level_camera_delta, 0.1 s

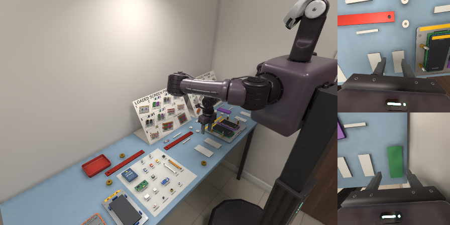R 707 683 1323, 0 100 0, 70 0 71, 70. L 230 684 918, 1 100 0, 83 0 55, 44. Base. Camera 774, -1 51 86, 100 1 0

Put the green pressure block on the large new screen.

R500502500 L500500500500500500500 B500500500
